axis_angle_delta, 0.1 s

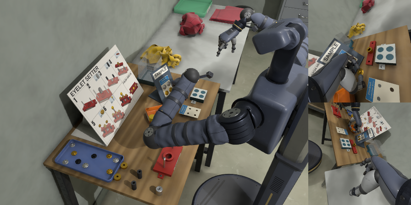R 442 -376 152, 0 0 -100, 44 90 0, 57, tips 15 -3 125, 15 96 125, 6 43 74, -10 40 66, -22 39 59. L 451 -1 73, 0 0 -100, -85 53 0, 10, tips 18 -29 106, 18 -64 108, 6 -44 68, -10 -42 60, -22 -40 55. Base. Camera -163 919 1004, 49 -56 -67, -75 -66 0

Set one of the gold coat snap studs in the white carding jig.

right position: 0.0 0.0 0.0; rotation: 0.06 -0.67 -0.74 0.1; gripper: 5.8; thumb: 0.0 0.0 0.0; index: 0.0 0.0 0.0; middle: 0.0 0.0 0.0; little: 0.1 0.0 -0.1
left position: -0.9 -4.8 -1.5; rotation: -0.10 -0.09 -0.99 3.5; gripper: 0.7; thumb: 0.0 -0.1 -0.1; index: 0.1 0.3 -0.2; middle: 0.0 0.0 0.0; ring: 0.0 0.0 -0.1; little: 0.0 0.0 0.0
base: 0.0 0.0 0.0
